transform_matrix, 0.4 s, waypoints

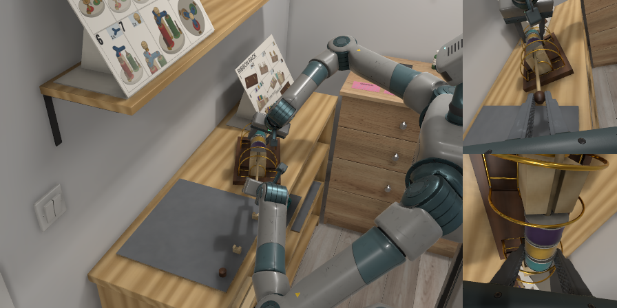R 675 -281 907, 46 -44 -77, 88 32 34, 56. L 576 -10 907, 45 -72 -53, -89 -31 -34, 21. Base. Camera 159 1148 1894, 33 -75 -57, -91 -40 0
right matrix: -0.096 0.884 0.457 0.675 0.839 0.319 -0.441 -0.281 -0.536 0.341 -0.772 0.907; gripper: 0.056
left matrix: -0.079 -0.889 0.450 0.576 -0.622 -0.309 -0.719 -0.010 0.779 -0.337 -0.529 0.907; gripper: 0.021
base: 0.000 0.000 0.000

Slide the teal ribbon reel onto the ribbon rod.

right matrix: -0.091 0.881 0.464 0.673 0.843 0.317 -0.435 -0.281 -0.530 0.351 -0.771 0.906; gripper: 0.047
left matrix: -0.079 -0.889 0.450 0.578 -0.622 -0.309 -0.720 -0.014 0.779 -0.337 -0.529 0.907; gripper: 0.000
